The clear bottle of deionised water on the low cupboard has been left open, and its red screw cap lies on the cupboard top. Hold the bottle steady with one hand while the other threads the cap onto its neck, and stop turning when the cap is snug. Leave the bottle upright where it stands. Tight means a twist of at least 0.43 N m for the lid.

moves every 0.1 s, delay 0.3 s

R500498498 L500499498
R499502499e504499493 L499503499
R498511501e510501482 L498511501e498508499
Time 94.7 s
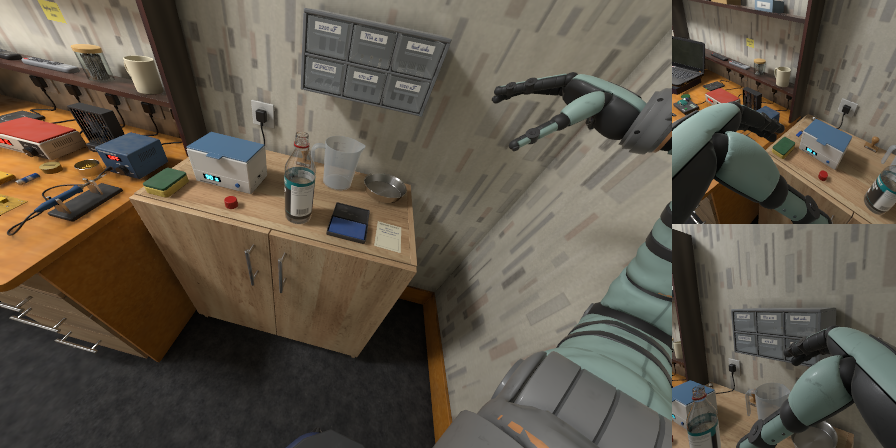C543 R562518332420555525504463593080t513490603i518589604m503590605e622571284 L426505291556563553571496430080t513510603i518411604m503411605e383523203

R498519501499500499500e511506477 L498520502499500499500e497515499
R499523501e508510479 L498524501e495522503
R499523500e505512478 L499524500e495523502
R500520498e503512478 L501521497e495522503
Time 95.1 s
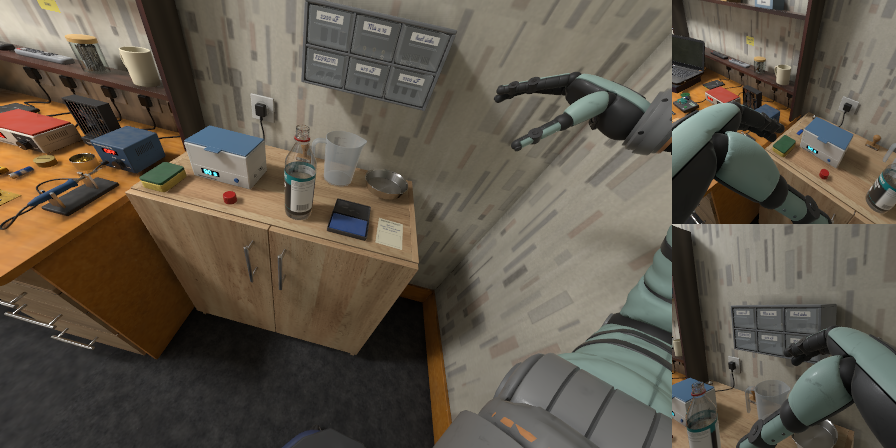C544 R564518330421556525504464593080t513490603i518589604m503590605e627566274 L428505290557564552571495429080t513510603i518411604m503411605e384520200

R502514495501500501500e502508480 L502513495501500501500e496520504
R503505494e501500480 L503503494e499511503
R502498495501500501500e501493486 L502497494
Re501496494 L501496496501500500500
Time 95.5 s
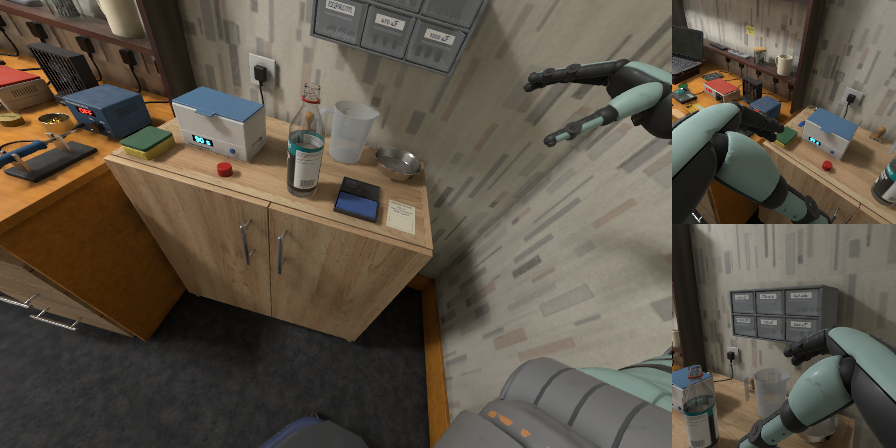C547 R569513322421556526506464593080t513490603i518589604m503590605e634557256 L433501283557564552570496429080t513510603i518411604m503411605e386515195

hold
hold
hold
Lt500501500i500498500
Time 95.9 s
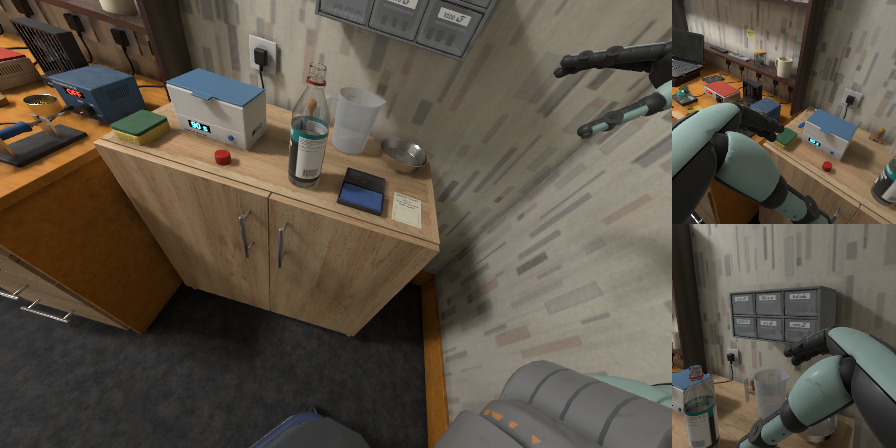C548 R571511320421555527506463593080t513490603i518589604m503590605e635553250 L434497281557563553570497428080t513510603i518411604m503411605e387513194

Lt500506498i500493497m500496498
Lt499513493i500490494m500489494
Lt500517489i500484489m500484490
Lt500515489i500484488m500484489
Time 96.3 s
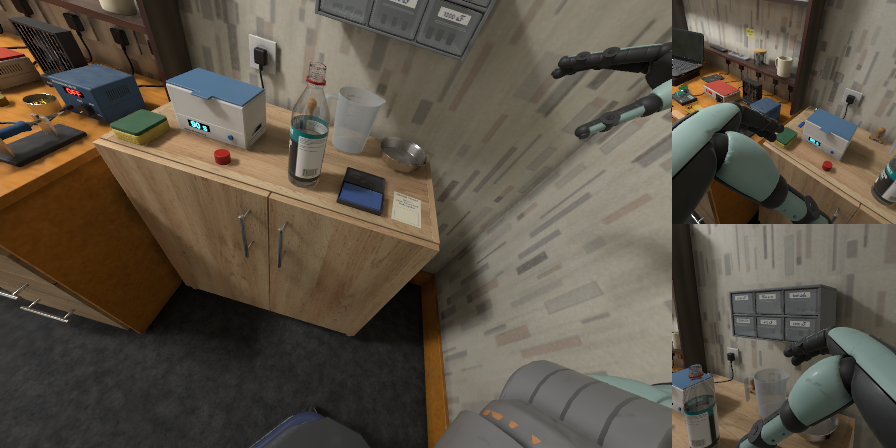C548 R571511320421555527506464593080t513490603i518589604m503590605e635553250 L434498281557563552570496428080t513512603i518409604m503410605e387513194

Lt501509492m500489491
hold
Lt500501498i500498498
hold
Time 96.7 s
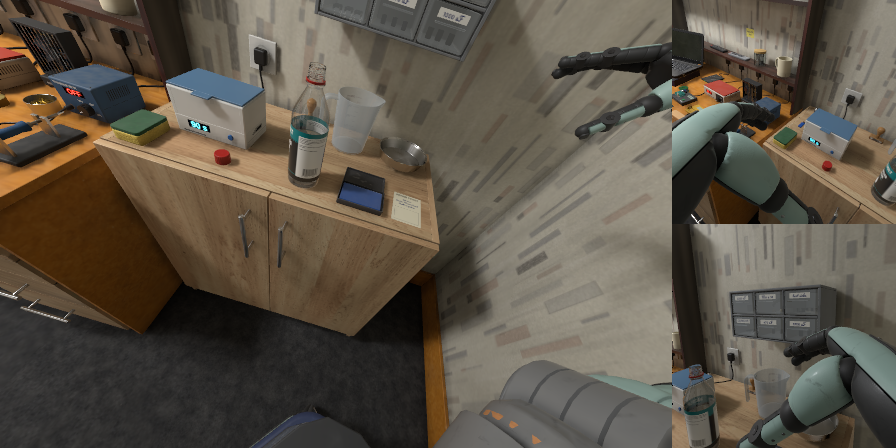C548 R571511320421555527506464593080t513490603i518589604m503590605e635553250 L434498281557563552570496428080t513530591i518392592m503392593e387513194

hold
Ri501500500
Rm501500500
Ri502500500m502500500
hold
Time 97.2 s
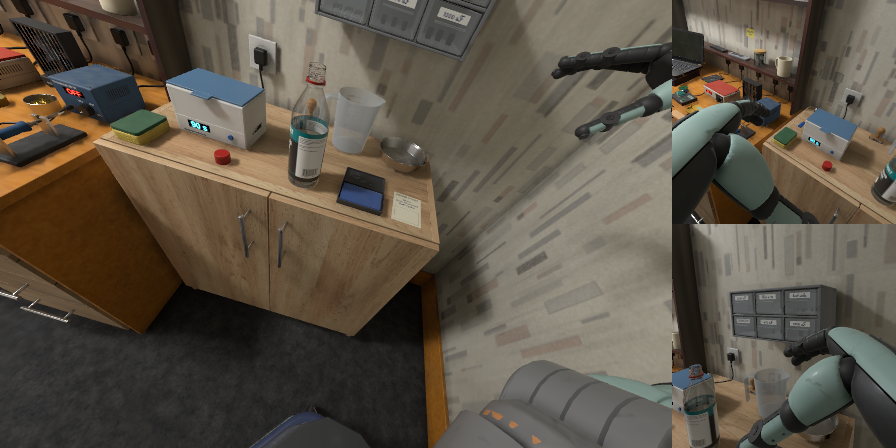C548 R571511320421555527506464593080t513490603i519589604m504590605e635553250 L434498281557563552570496428080t513531589i518390590m503389591e387513194

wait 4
R499499500
R494502503499498501500e499501509
R483508507496495502500e497504522
R470513512494493502500e495505533
R457516515493491501500e490504546
R444517513492490499500e485500555
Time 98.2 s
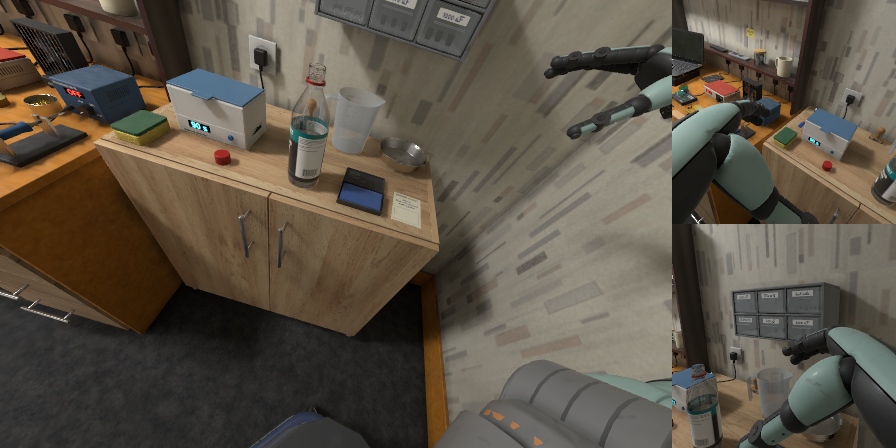C548 R567513322419555522503466594080t513490603i520589604m505590605e634555255 L434498281557563552570496428080t513531589i518390590m503389591e387513194

R435516509492490496500e479493558 Le500501502
R430514503494492493500e475484558 Le500500501
R431511496497494490500e472473553
R438509493501497488500e472466543
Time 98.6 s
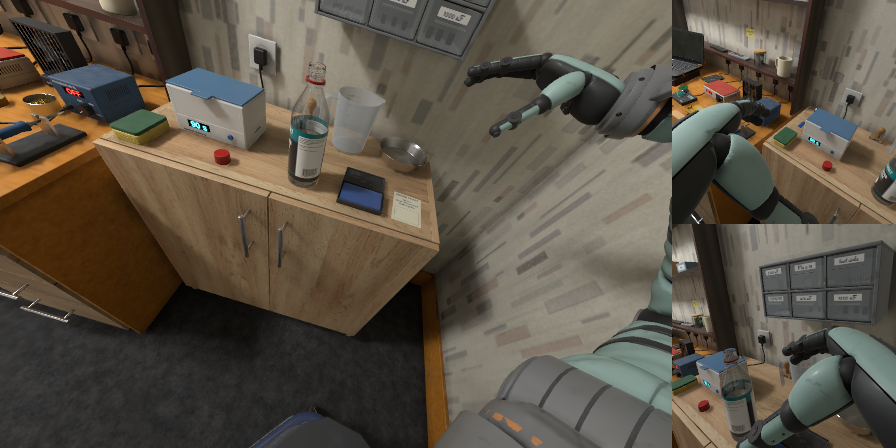C548 R548520326418557506491476597080t513490603i520589604m505590605e631555270 L434498281557563552570496428080t513531589i518390590m503389591e387513194

R449507493504501488500e471461533
R462505495506505489500e476460521
R474502497507507491500e481461510
R485499500507507493500e486467503
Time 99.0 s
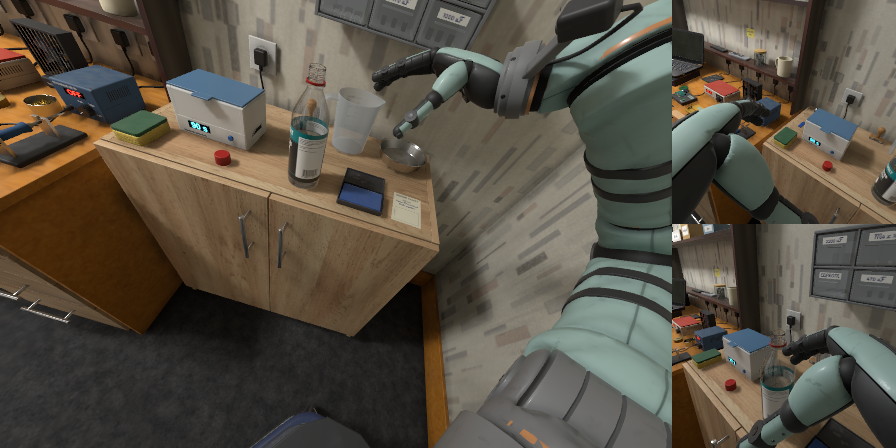C548 R517527326429571500481481596080t513490603i520589604m505590605e616541296 L434498281557563552570496429080t513531589i518390590m503389591e387513194

R492498501507507495500e490474499
R497497501505505497500e494481497
R500497500502503498500
R501498499501501500500
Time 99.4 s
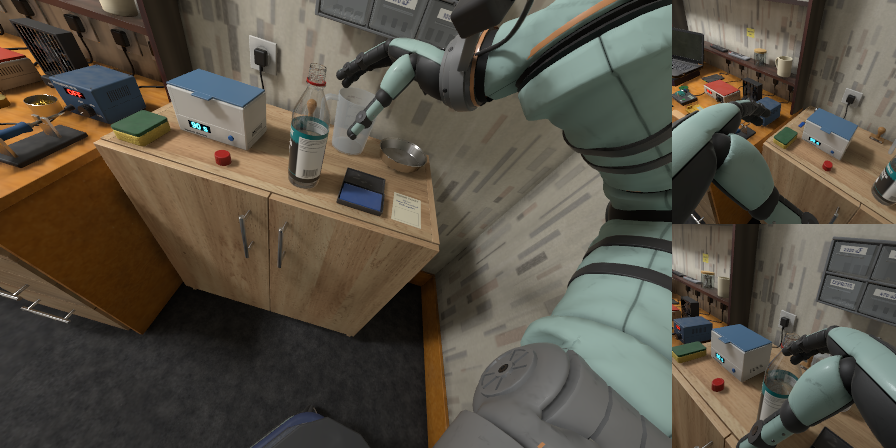C548 R509527326439578515489473595080t513490603i520589604m505590605e609526298 L434498281557563552570496428080t513531589i518390590m503389591e388513194

hold
hold
R500498499
hold
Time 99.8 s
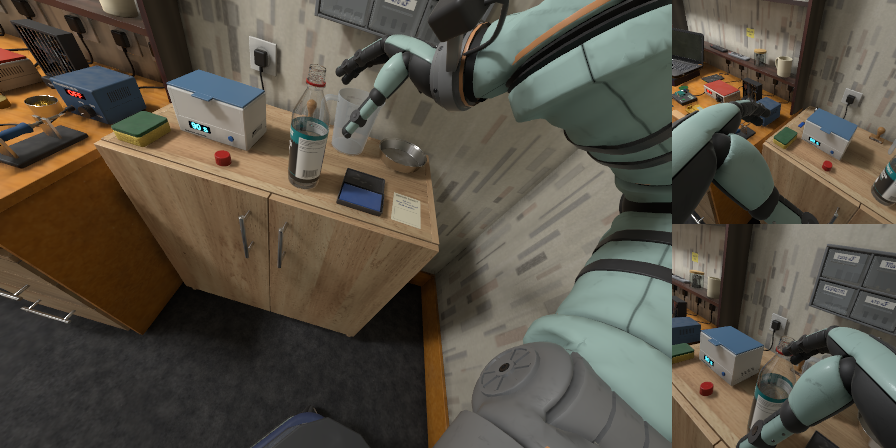C548 R509527327440578518491471595080t513490603i520589604m505590605e609524297 L434498281557563552570496428080t513531589i518390590m503389591e387513194

Re498502504
Re497506507
R501498499e495509510
Re492515515
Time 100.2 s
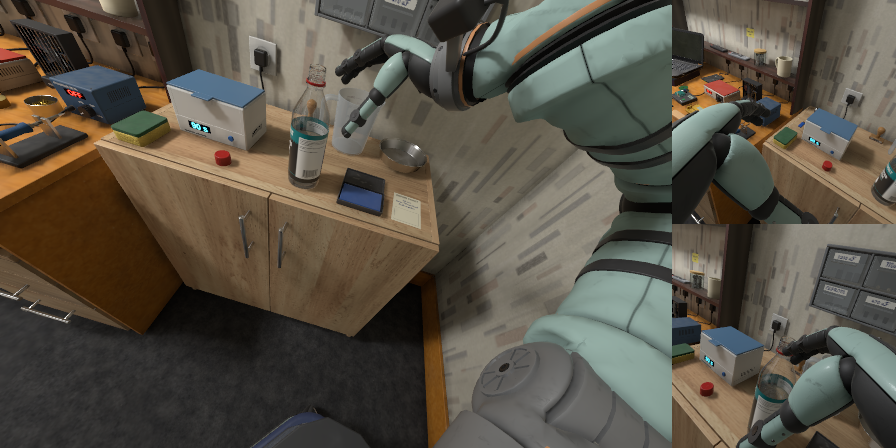C548 R509527327440578518491471595080t513490603i520589604m505590605e609525298 L434498281557563552570496428080t513531589i518390590m503389591e387513194

Re486525523
Re480533528
Re473535529
Re469536528
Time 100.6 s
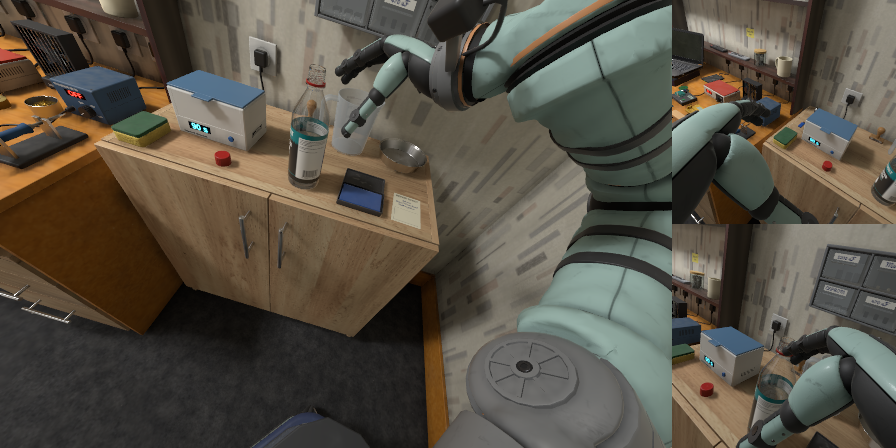C548 R509527327440578518491471595080t513490603i520589604m505590605e605532305 L434498281557563552570496428080t513531589i518390590m503389591e387513194

Re465534525
Re463531521
Re463527517
R500499499e473518511
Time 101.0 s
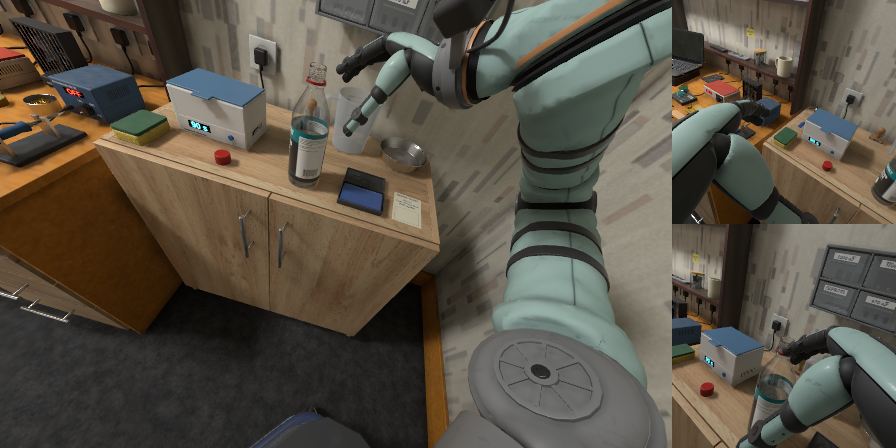C548 R509527327440578518490471595080t513490603i520589604m505590605e596543314 L434498281557563552570496428080t513531589i518390590m503389591e388513194

Re487508505
hold
hold
hold
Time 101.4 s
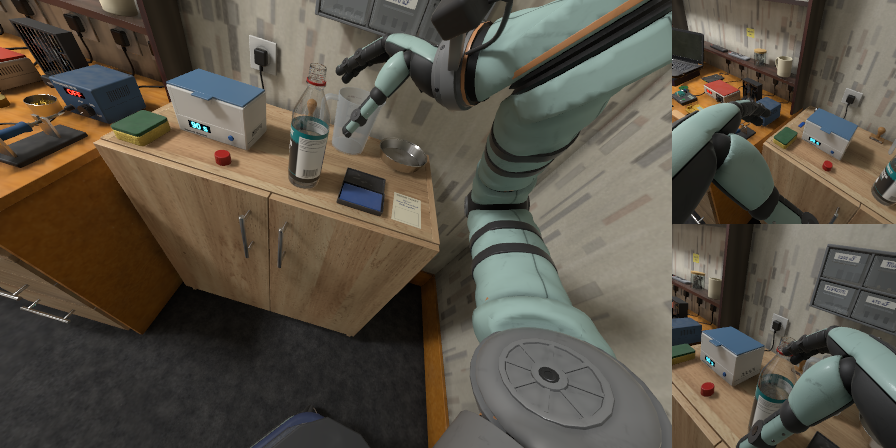C548 R509527326440578518490471595080t513490603i520589604m505590605e582554321 L434498281557563552570496428080t513531589i518390590m503389591e388513194

R489501498500500498500t500503501i500494501m500497500 Lt500497503i500504503m500503503
R476503497499499496500t500508501i500489501m500491500e489485505 Lt500496504i500506504m500505504
R462505497499498495500t500511501i500487501m500488500e476483508 Lt500496504i500506504m500505504
R452508499499498493500t500512500i500496500m500488500e458487512 Li500505504m500505504
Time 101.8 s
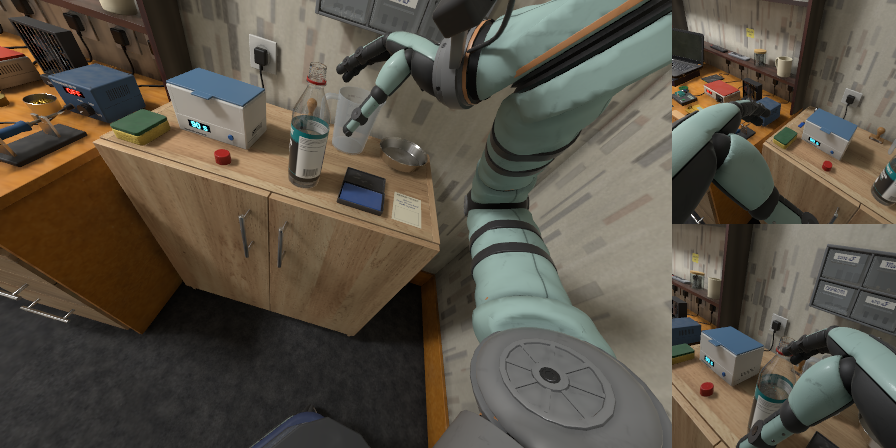C548 R507527326441579518490471595080t513490603i520587605m505589605e581552321 L434498281557563552570497428080t513530590i518391591m503390591e387513194

R447510502499497492500t500504500i500496500m500495500 Lt500498502m500505504
R447512506499497491500t500504500m500496500e451497509 Li500502502
R449513512498497491500t500509500i500495500m500495500e452503505 Lt500498501
R452514517498496490500t500502500i500499500m500498500e450513501 Li500502501m500501500
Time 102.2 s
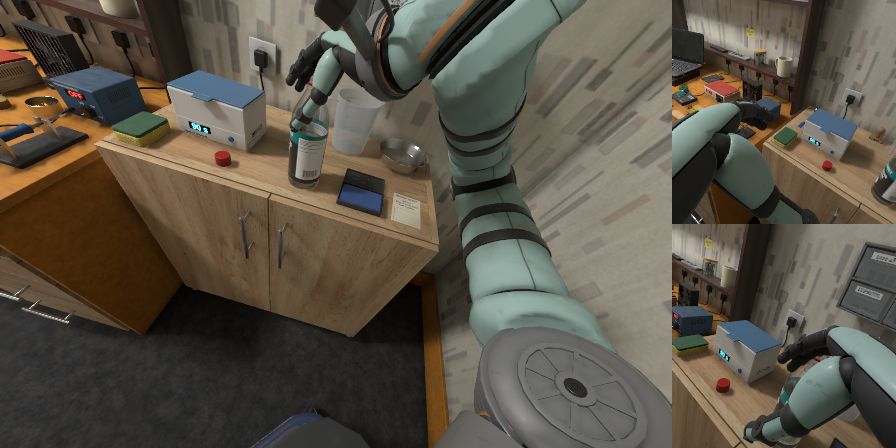C548 R491531327448584515486474595061t513502605i520577606m505576605e572547325 L434498281557563552570496428080t513526594i518397595m503396596e387513194

R456517523498496489500t500510500i500495500m500495500e451519497 Lt500491505i500508504m500504501
R460520529498496489500t500497500i500501500m500501500e455521494 Lt500498501i500501501m500501500
R466524534498496488500t500497500e461520493 Li500498499m500499500
R472527537499496487500
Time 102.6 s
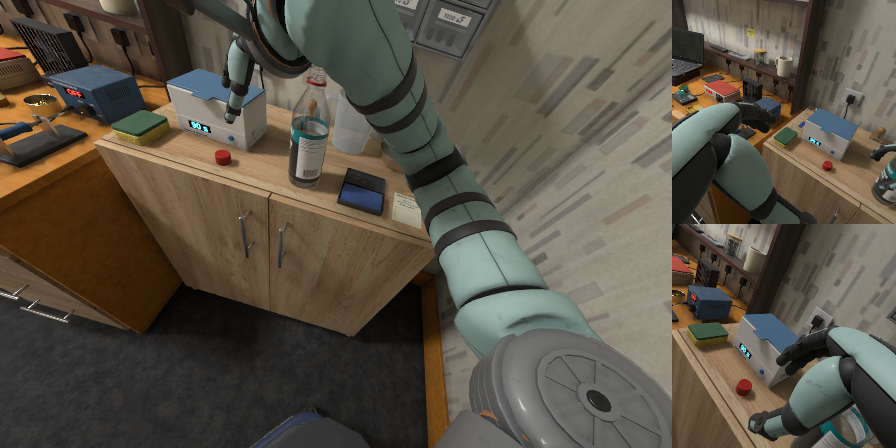C548 R467539334463593509476481595051t513508605i520572606m505572605e546548326 L434498281557563552570496429080t513522596i518401598m503400598e388513193

R478530538499496487500
R484533537498496486500e475510491
R490539532498496486500e479510491 Lt500501500
R494542526499496487500e485510493
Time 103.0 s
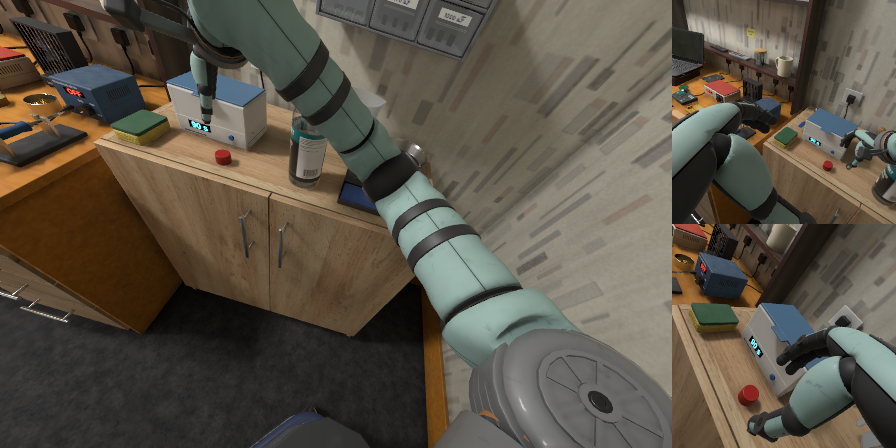C548 R455551350482598504467491594055t513506605i520574606m505573605e532553323 L434498281557563552570496428080t513522596i518399597m503399598e388513193

R498537517499497493500
R500529508500499498500
R502515502
hold
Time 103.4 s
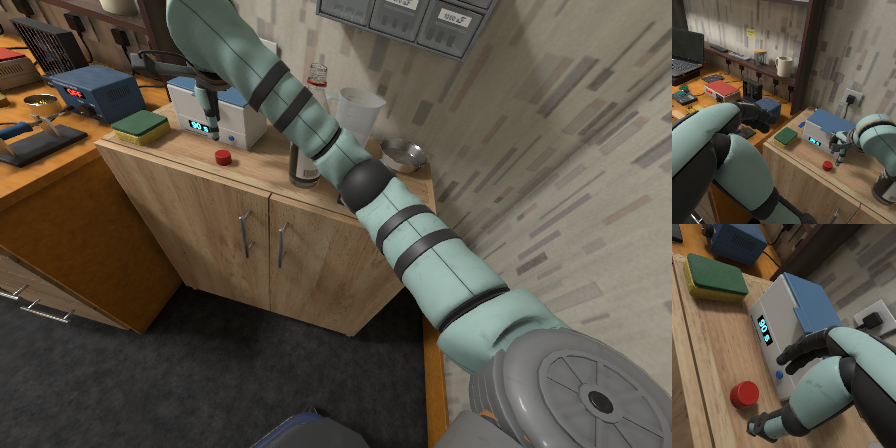C548 R452568361500600500461501592055t513506605i520574606m505573605e525557320 L434498281557563552570496428080t513522597i518399597m503399598e388513193

hold
hold
hold
hold
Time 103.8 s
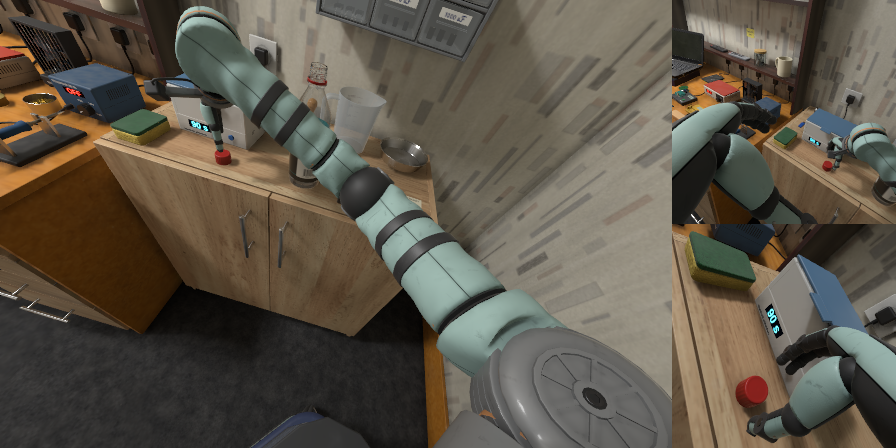C548 R452572362500600500461500592055t513506605i520574606m505573605e526559320 L434498281557563552570496428080t513523597i518399597m503399598e388513193

L502497499
R502497498
hold
L502498499
hold
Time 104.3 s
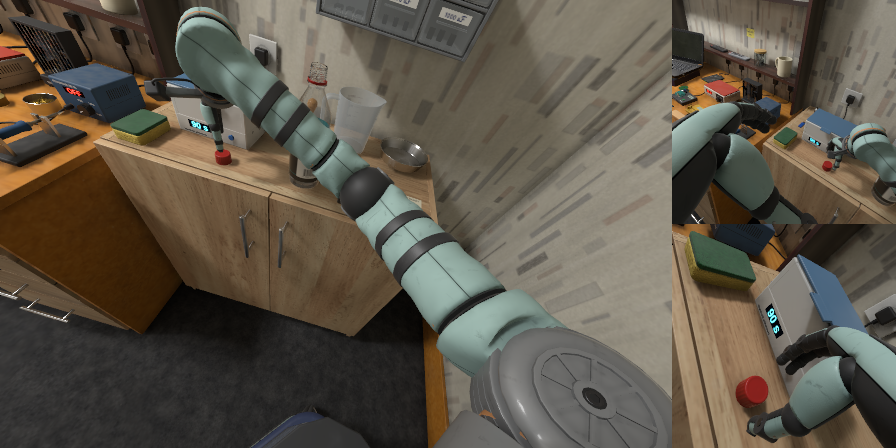C548 R452572362500600500461500592055t513506605i520574606m505573605e526559320 L434497281557563552570496428080t513523597i518399597m503399598e388513193

hold
R500503504t500503500i500496500m500496500
R498509508
R497515508t500501500i500501500m500499500
R498518507t500505500i500499500m500497500
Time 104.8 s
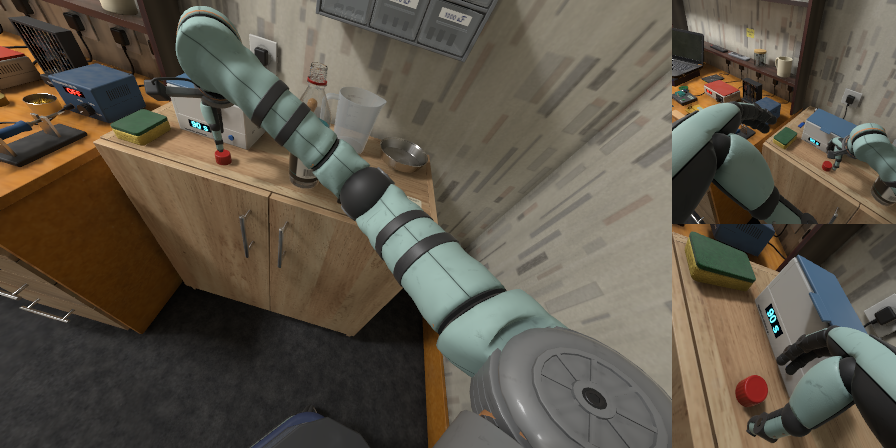C548 R452572362500600500461500592055t513506605i520574606m505573605e526559320 L435497281557563552570496428080t513523597i518399597m503399598e388513194

R499520504t500500499i500500499m500499500
R500520501t500504500i500497500m500497500
R501516499t500501500m500499500
R501509499t500502500m500499500
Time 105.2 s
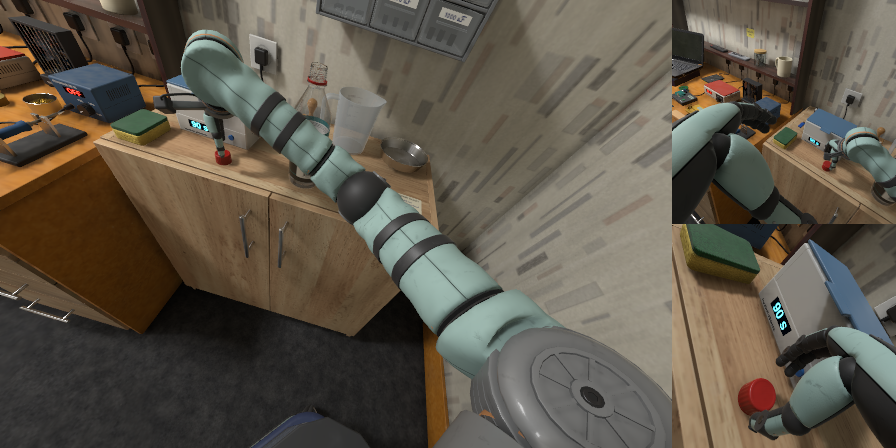C548 R450580366500600500461500592048t513509605i520571606m505569605e526561319 L435497281557563552570496428080t513523597i518399597m503399598e388513194

R501504499t500506500i500497500m500497500
Rt499500500i500498500m500499500
Rt500499500i500499500
Rt500502500i500498500m500497500
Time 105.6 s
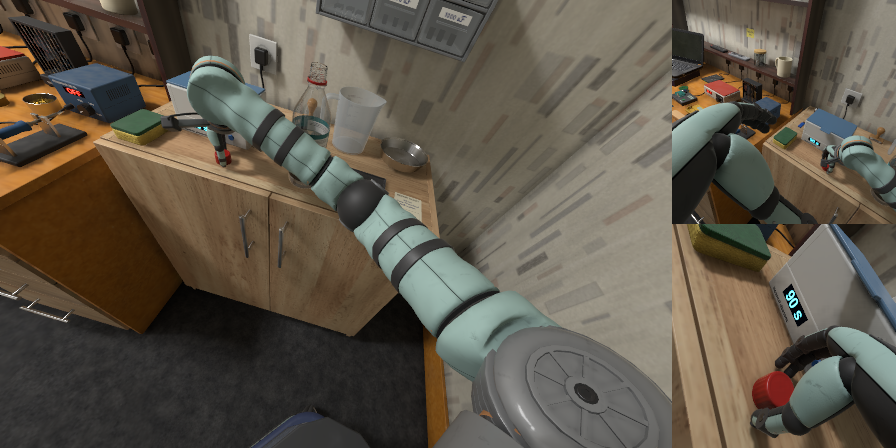C548 R450587366500600500461500592043t513512605i520568606m505567605e526565319 L435497280557563552570496428080t513523597i518399597m503399598e388513194

Rt500504500i500495500m500495500
Rt500505500i500495500m500495500
Rt500504500i500494500m500495500
Rt500504500i500494500m500495500
Rt500504500i500494500m500495500
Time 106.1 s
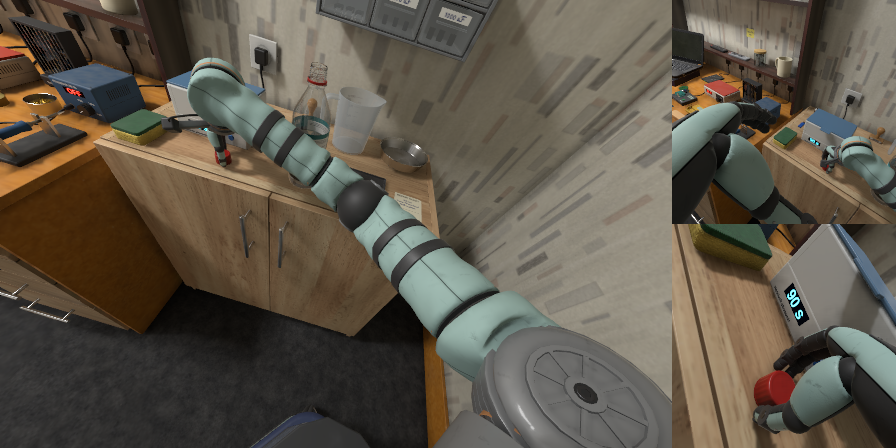C548 R450587366500600500461500592036t513515605i520564606m505563605e526565319 L435497280557563552570496428080t513523597i518399597m503399598e388513194

Rt500499500i500494500m500500499
Rt500503499i500498499m500498499
Rt500509498i500498499m500496499
Rt501510498m500496499
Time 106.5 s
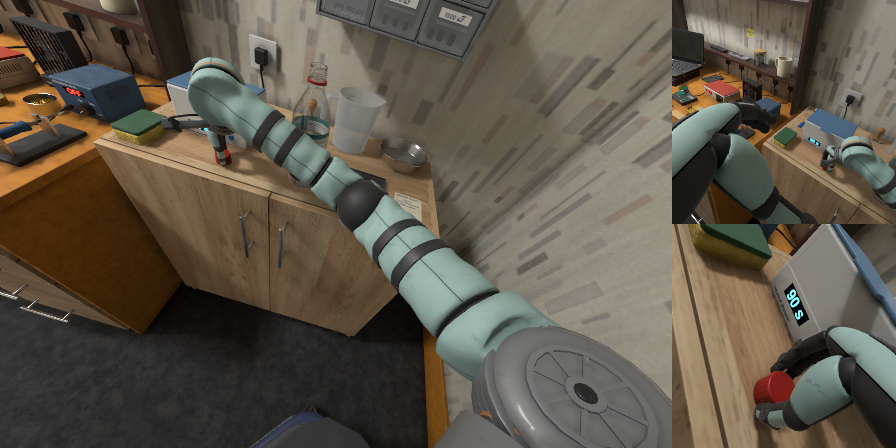C548 R450587366500600500461500592029t513517605i520558606m505559606e526565319 L435497280557563552570496428080t513523597i518399597m503399598e388513194

Rt501507499m500497499
hold
Rm500496499
Ri499497499
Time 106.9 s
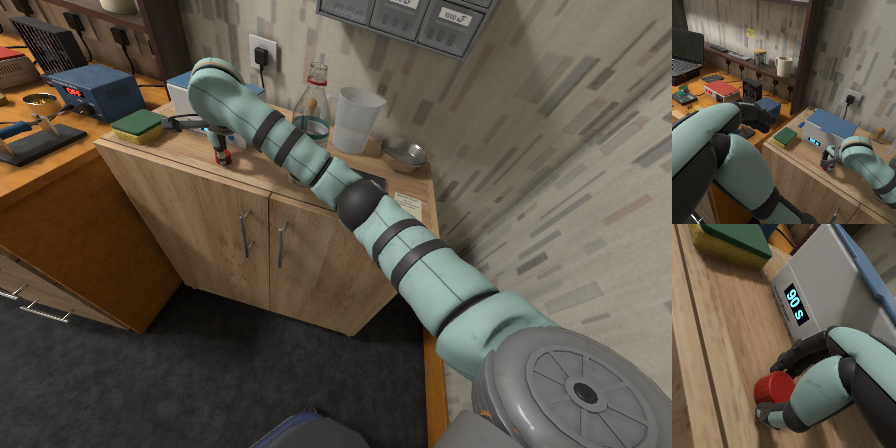C548 R450587366500600500461500592028t513518604i520558605m505559605e526565319 L435497280557563552570496428080t513523597i518399597m503399598e388513194

Rt500507499
R502496499
R502487498
R501475498t500508499
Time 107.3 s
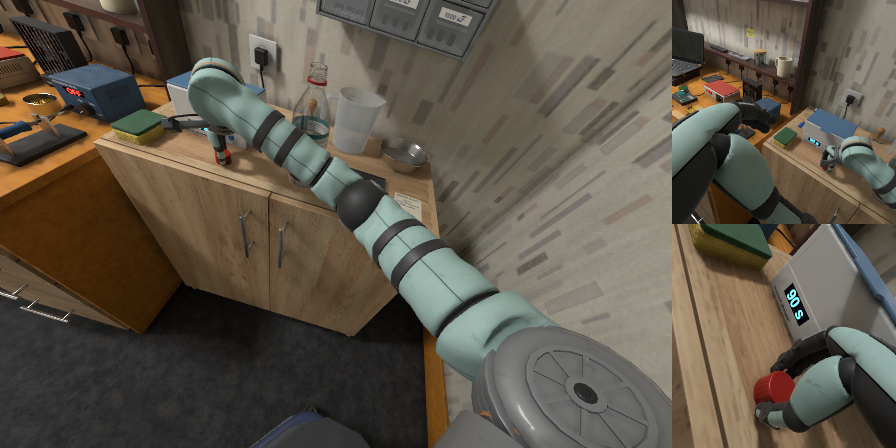C548 R450587366500600500461500592028t513517604i520558605m505559605e526565319 L435497280557563552570496428080t513523597i518399597m503399598e388513194

R500461496500499500500
R500451493500496500500
R501452491500490500500
R503457491500485500500m500495499 L502500501t500498501i500502501m500501501
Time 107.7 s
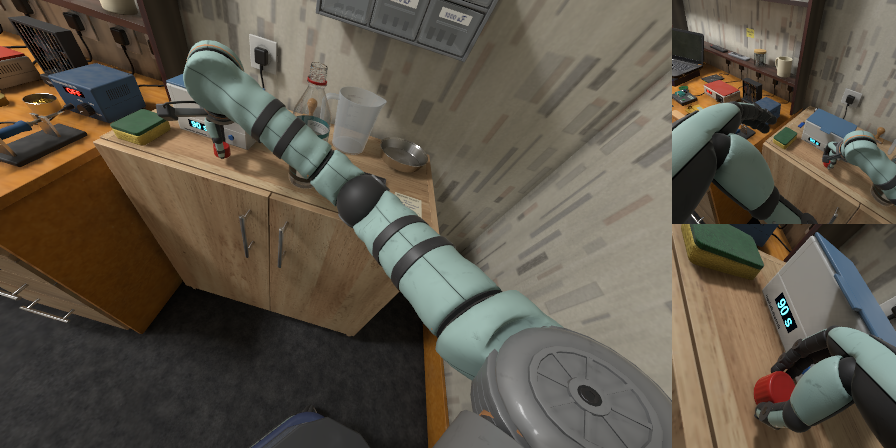C548 R450577365500600500461500592028t513518604i520558605m505559605e525560319 L435497280557563552570496428080t513523597i518399597m503399598e388513193

R505462491500482500500 L506506508t500495503i500503502m500502501
R507465491500481500500m500495498 L510514516501501499500t500498501i500501501m500501501
R510467491500482500500t500509498i500496499 L516523525502502498500t500494503i500504502m500503501
R513468492500482500500 L520529532503502498500t500501499i500499500m500500501
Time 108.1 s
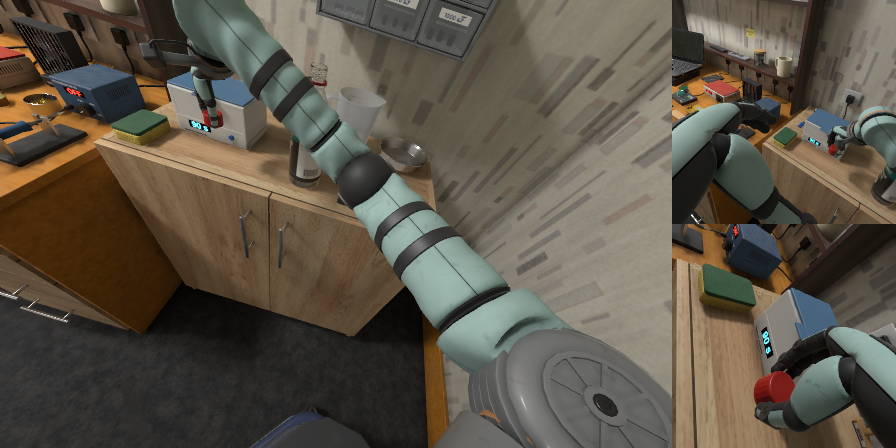C548 R450560363500600500446500584028t513518605i520558605m505559606e524553320 L435498281557563552570496428080t513522597i518400597m503399599e388513194

R516470493500482500500 L521532535503502498500t500502499i500499500m500499500
R519471494500482500500 L522533535503502498500
R522470494500481500500 L522533535503501497500
R525471495500481500500 L522532535503501497500
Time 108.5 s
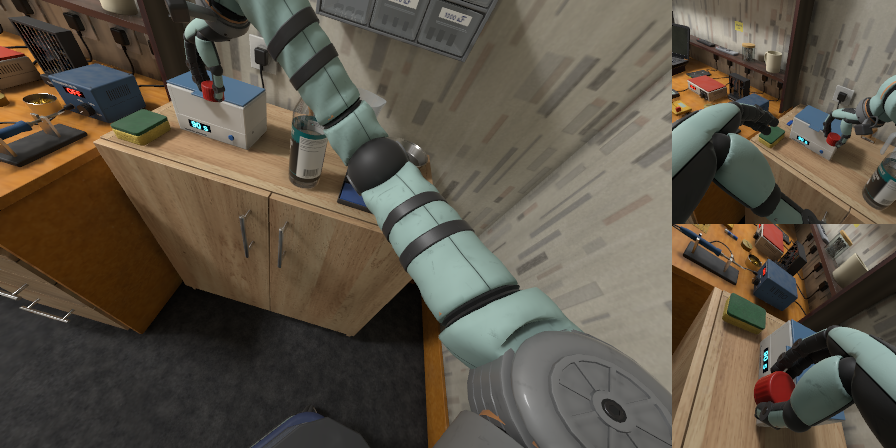C548 R456545359500600501422500563028t513518604i520558605m505559605e528546322 L443511296560560553567497426080t513519598i518401599m503400600e388518206

R528472497499482500500 L522532535503502497500
R530474499499482500500 L522532535503502497500
R532475500500482500500 L522532535503502497500
R533476501500482500500 L523532535504502498500
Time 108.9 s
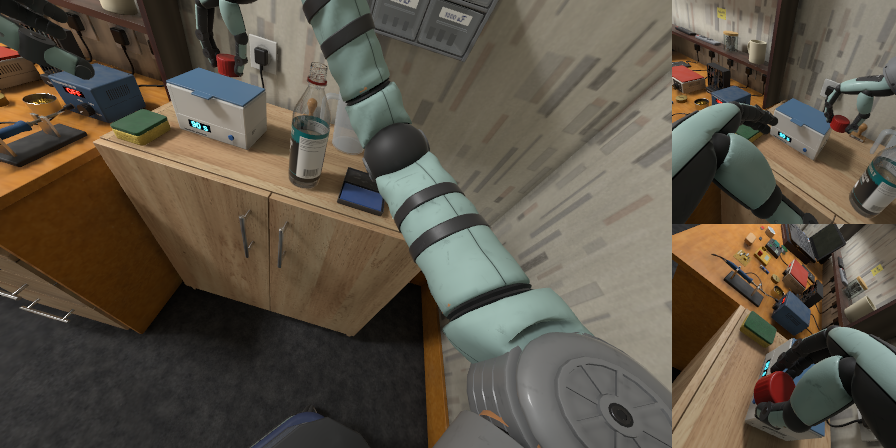C548 R464534357500600501409500541028t513518604i520558605m505559605e531541323 L451524309564556553566497425080t513520598i518400599m503400600e389525217

R534478502500482500500 L524532535504502498500
R534481503500482500500 L524531535504501497500
R532484503500481500500 L525531534504501496500
R529489503500481499500e509478496 L526530534504502496500
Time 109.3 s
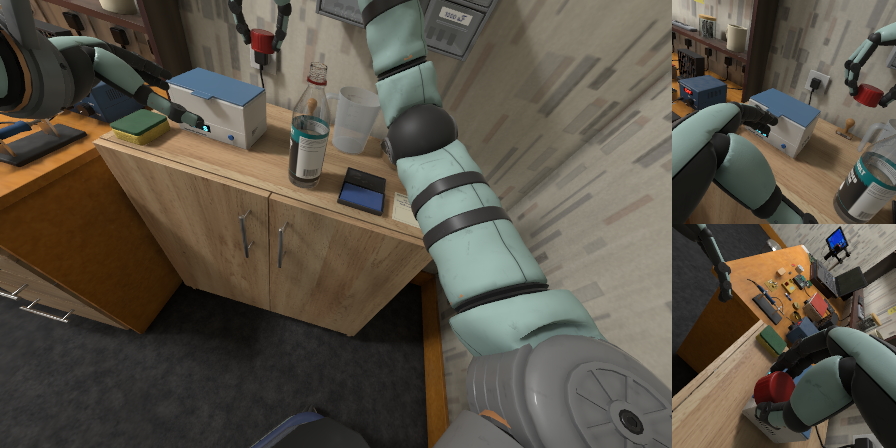C548 R478524358500600501401500514028t513518604i520558605m505559605e538534324 L461539325568551553562498422080t513521598i518401599m503400600e395537232

R525494503500482499500e508479495 L528528533504502497500
R522498503500483500500e507482495 L529526531504502497500
R517505501500487500500e505492499 L525519524503501498500
R511511500500493500500e504505503 L518513517
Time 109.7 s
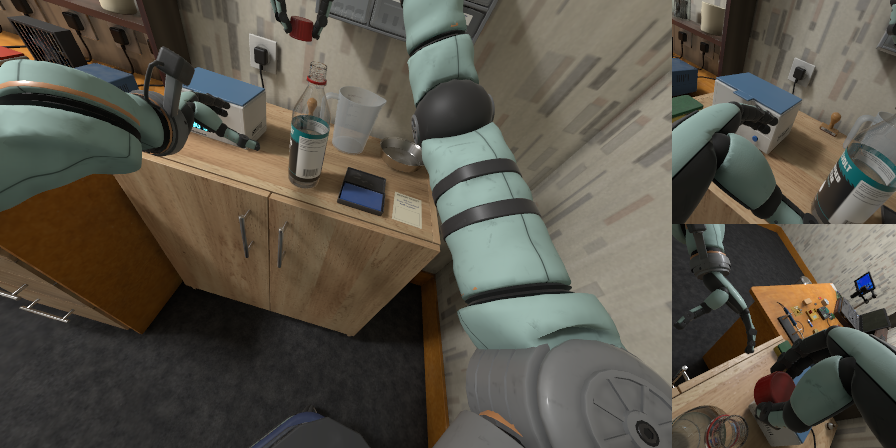C548 R492519360500600501401500486028t513518604i520558605m505559605e543525323 L473553341572545553560499420080t513521598i518401599m503400600e405550244

R504506498500497500500t501509499i499497500 L510504508
R501502497
L499498498
hold
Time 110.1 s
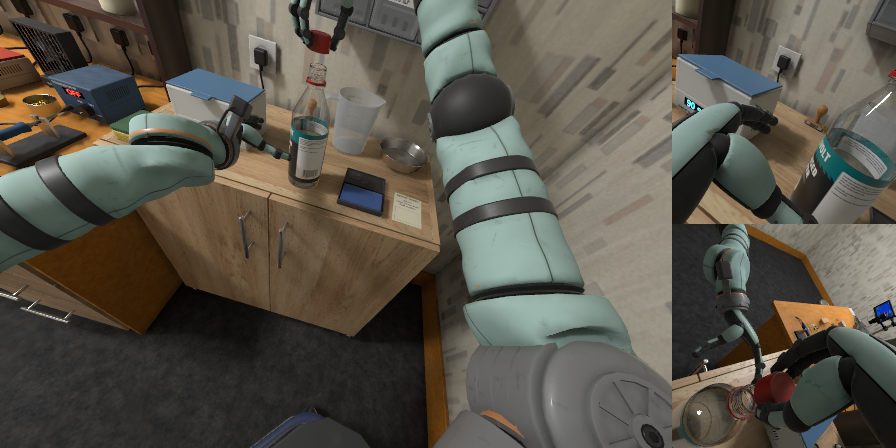C548 R498522362499600500405500469028t513518604i520558605m505559605e548523322 L483561351574542553558500419080t513521598i518401599m503400600e417557252

hold
hold
R500498497 L499497498
R499498496 L498497498
R499498496
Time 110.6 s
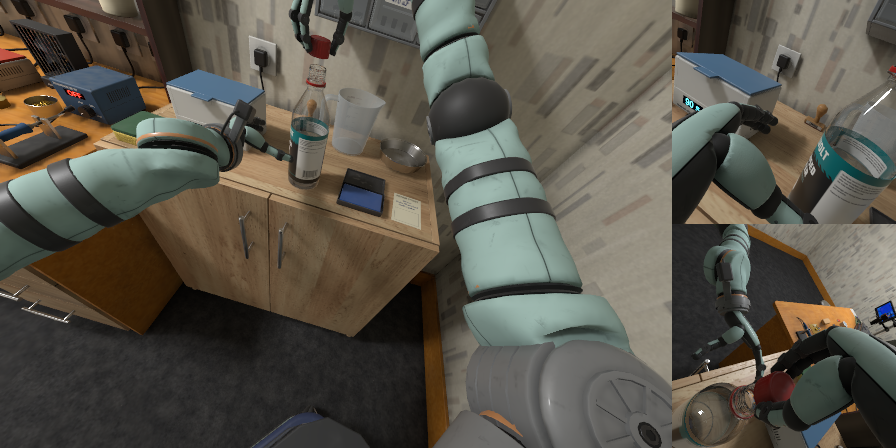C548 R498523362500600500405500469028t513518605i520558606m505559605e548524323 L483562352574541553559500419080t513521598i518401599m503400600e418558252

hold
L500498498
hold
L504500501
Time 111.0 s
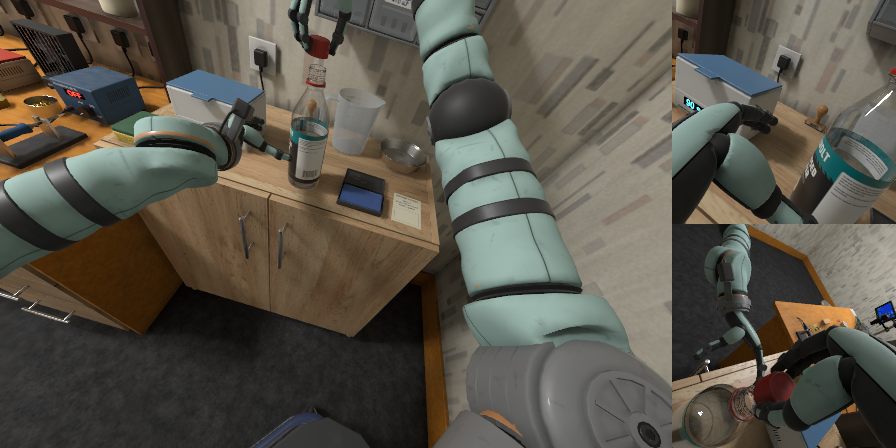C548 R497523362500600500405500469028t513518605i520558606m505559605e548524323 L482561351574541553559500419080t513521598i518401599m503400600e418558252

R501499497 L510503505
R502499497 L517506509
R502499497 L522509513
R502499497 L523510514t500495502i500506503m500506503
L523510514
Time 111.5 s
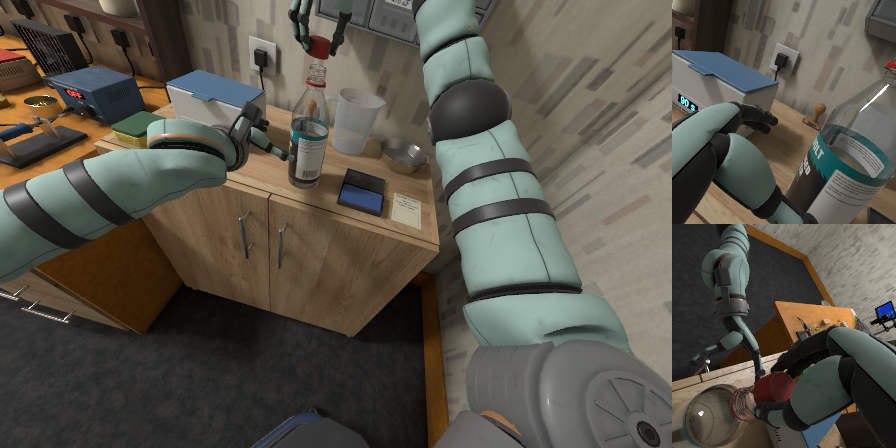C548 R498523362500600500405500469028t513518605i520558606m505559605e549524323 L487563354574541553559500419080t513521598i518401599m503400600e423559254

L519508512t500496502
L514505508
L508502504
Li500499500
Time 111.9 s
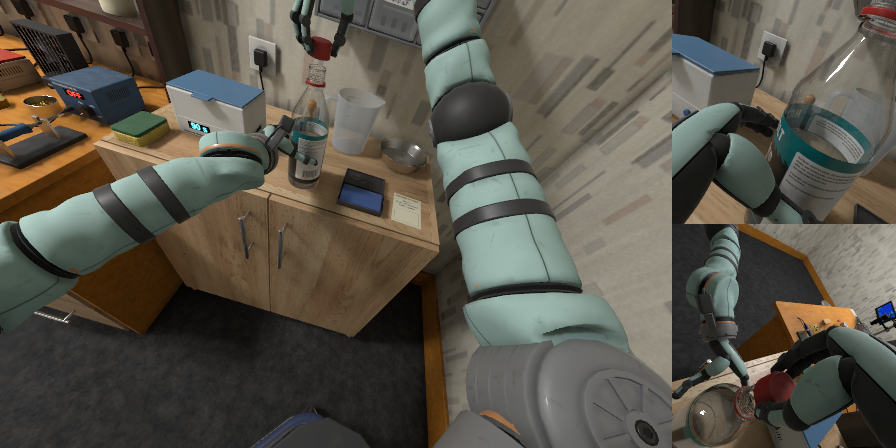C548 R498523361500600500405500469028t513518605i520558606m505559605e549525323 L495568360574542553558500419080t513517599i518405601m503405602e432560258

Lt500496502i500505502m500503501
Lt500502499i500501500m500500501
Lt500498502i500505503m500504503
Lt500497502i500502502m500504502
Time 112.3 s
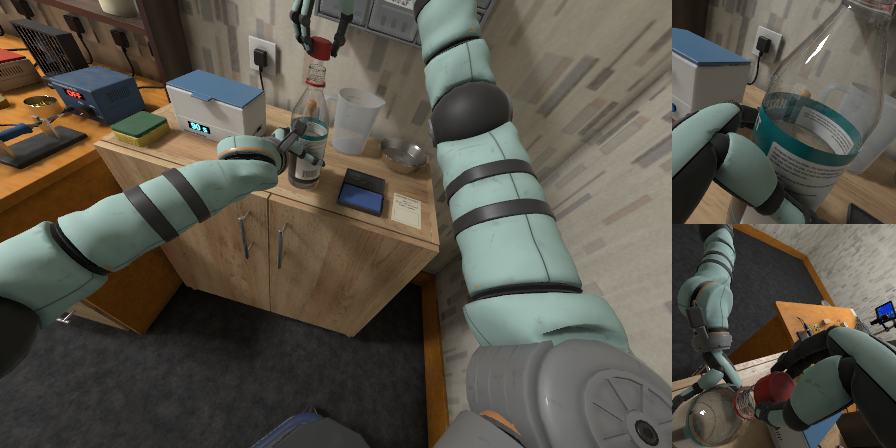C548 R498523361500600500405500469028t513518605i520558606m505559605e549525323 L498569363574541553559500419080t513515600i518406602m503406603e437560260

Lt500495502i500504502m500506501
Lt500493502i500505501m500506500
Lt500495502i500502501m500505500
Lt500501500i500498499m500506500
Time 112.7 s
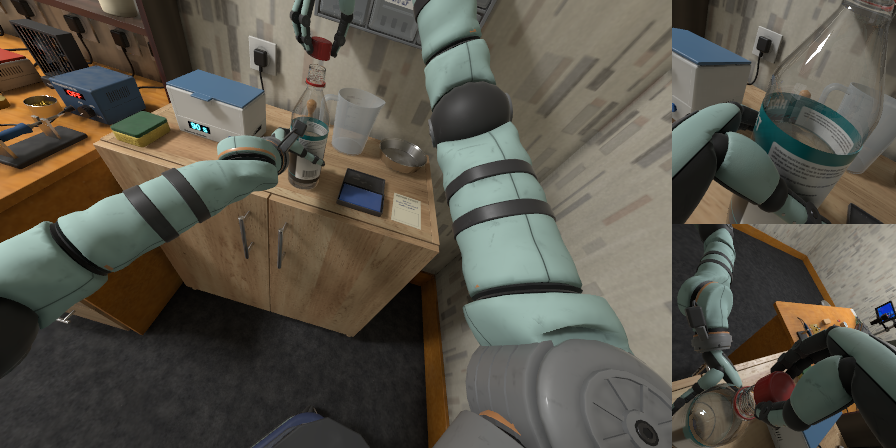C548 R498523361500600500405500469028t513518605i520558606m505559605e549525323 L498569363574541553559500419080t512513602i518410604m503410605e437560260

Lt500503499m500506500
Lm500505500
Lm500505500
Lm500505500
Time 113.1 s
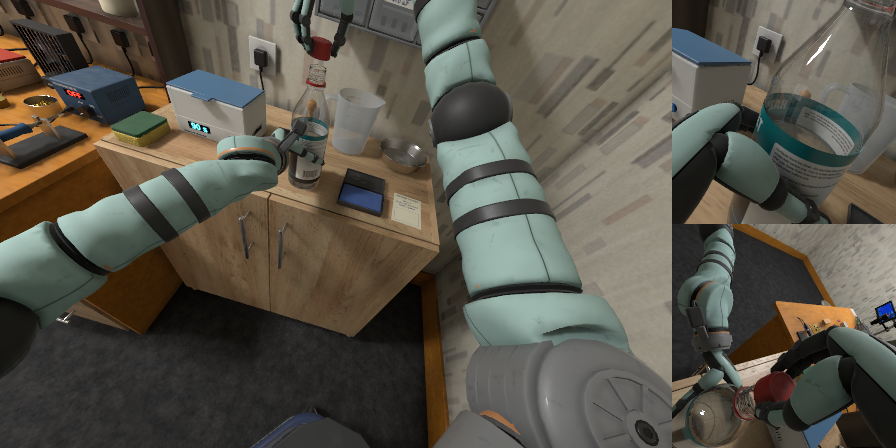C548 R498523361500600500405500469028t513518605i520558606m505559605e549525323 L498569363574541553559500419080t512512603i517413605m504418605e437560259

Lm500505500
Lt500487503i500503501m500502500
Lt501471504i500513503m500506500
Lt501458501i500522503m500512499
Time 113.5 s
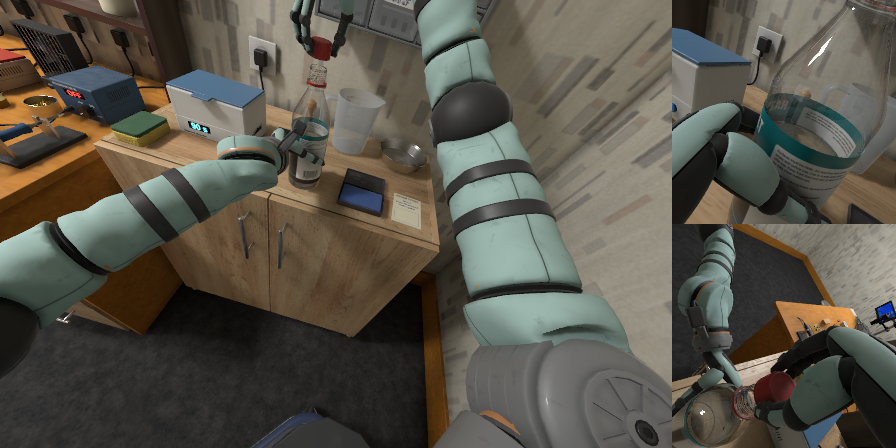C548 R498523361500600500405500469028t513518605i520558606m505559605e549525323 L498569363574541553559500419080t513513602i517414605m504423605e437560259

Lt502458499i499525502m500516498
Lt501461497i499525501m500518497
hold
Li500518500m501517497
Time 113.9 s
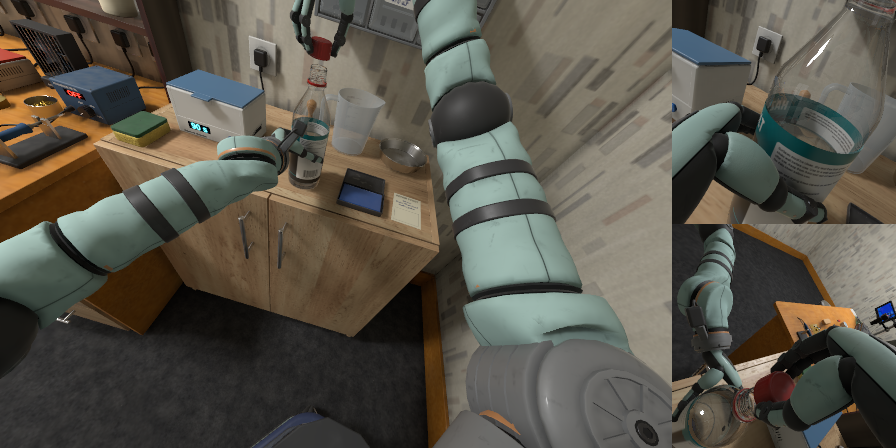C548 R498523361500600500405500469028t513518605i520558606m505559605e549525323 L498569363574541553559500419067t513502605i517420607m503424605e437561260

hold
R501500499499500502500t500514497i500494499m500493498
R503503502496500505500t501519495i499491498m500490497
R504506502495500507500t501520495
